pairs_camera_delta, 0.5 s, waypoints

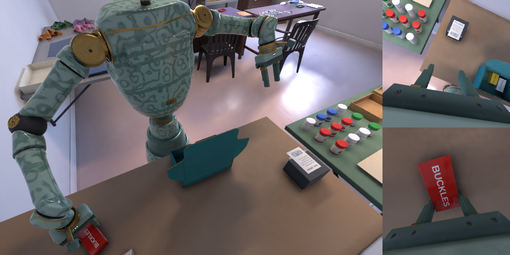R -372 375 626, 4 70 71, -64 56 -52, 54. L 342 -196 738, 31 87 39, -80 46 -38, 59. Base. Camera 723, -2 -69 -72

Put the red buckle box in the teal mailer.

R: position x=+20 y=-49 z=-30 rotation rx=+0.2 ry=-0.4 rz=-0.3 grip=-17 | L: position x=+0 y=+0 z=+0 | base forward=+0 left=+0 turn_left=+0.0
